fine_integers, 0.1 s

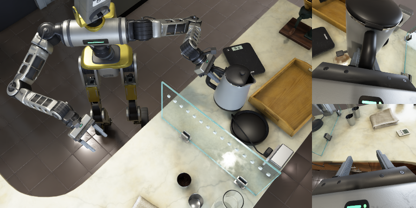R 558 11 134, 47 67 -58, 82 -58 0, 71. L 278 568 167, 40 69 -60, 86 -51 0, 23. Camera 1080 254 1334, -50 1 -86, 5 100 -2
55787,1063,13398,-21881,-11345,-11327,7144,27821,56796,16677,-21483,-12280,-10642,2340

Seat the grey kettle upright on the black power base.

55696,915,13371,-21870,-11336,-11339,7144,27718,56663,17037,-21156,-12141,-10955,0
